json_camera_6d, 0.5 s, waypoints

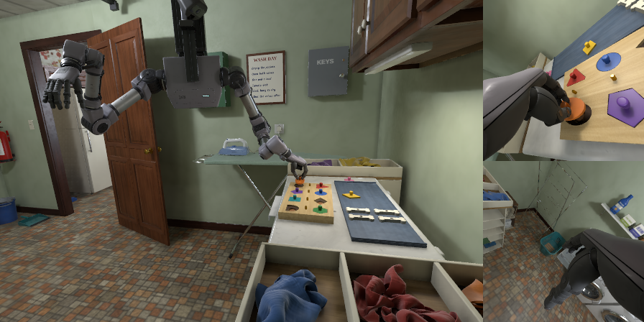R -592 -196 864, 5 97 22, 8 22 -97, 96, tips 15 -12 123, 26 105 124, 5 106 125, -16 106 122, -40 102 103. L 300 84 1272, 13 92 37, -99 16 -4, 7, tips 16 -38 123, 22 -60 125, 5 -59 124, -12 -43 56, -28 -40 51. Base. Camera 460, -5 -97 -22
{"right": {"position": [-0.592, -0.196, 0.864], "rotation": [0.995, -0.067, 0.072, 0.085, 0.217, -0.972], "gripper": 0.096, "thumb": [0.015, -0.012, 0.123], "index": [0.026, 0.105, 0.124], "middle": [0.005, 0.106, 0.125], "ring": [-0.016, 0.106, 0.122], "little": [-0.040, 0.102, 0.103]}, "left": {"position": [0.300, 0.084, 1.272], "rotation": [0.101, 0.359, -0.928, -0.986, 0.161, -0.045], "gripper": 0.007, "thumb": [0.016, -0.038, 0.123], "index": [0.022, -0.060, 0.125], "middle": [0.005, -0.059, 0.124], "ring": [-0.012, -0.043, 0.056], "little": [-0.028, -0.040, 0.051]}, "base": [0.000, 0.000, 0.000]}

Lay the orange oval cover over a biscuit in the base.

{"right": {"position": [-0.592, -0.196, 0.864], "rotation": [0.995, -0.068, 0.072, 0.085, 0.217, -0.972], "gripper": 0.096, "thumb": [0.015, -0.012, 0.123], "index": [0.026, 0.105, 0.124], "middle": [0.005, 0.106, 0.125], "ring": [-0.016, 0.106, 0.122], "little": [-0.040, 0.102, 0.103]}, "left": {"position": [0.298, 0.094, 1.277], "rotation": [0.110, 0.365, -0.924, -0.985, 0.162, -0.053], "gripper": 0.000, "thumb": [0.019, -0.061, 0.113], "index": [0.021, -0.047, 0.120], "middle": [0.005, -0.047, 0.119], "ring": [-0.012, -0.043, 0.056], "little": [-0.027, -0.040, 0.052]}, "base": [0.000, 0.000, 0.000]}
